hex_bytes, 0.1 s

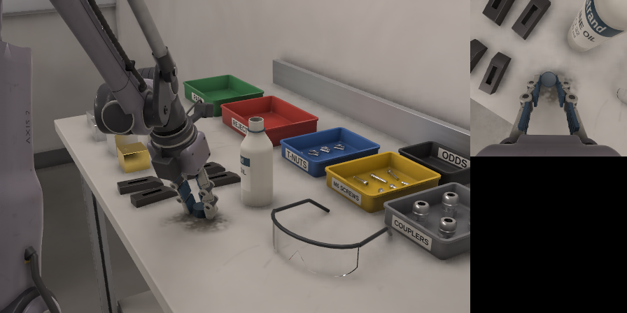R -71 420 794, 17 93 32, 87 0 -48, 28. Camera 443, -1 39 92, 100 3 0

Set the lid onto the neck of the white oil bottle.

83F8077807F680281ACE8
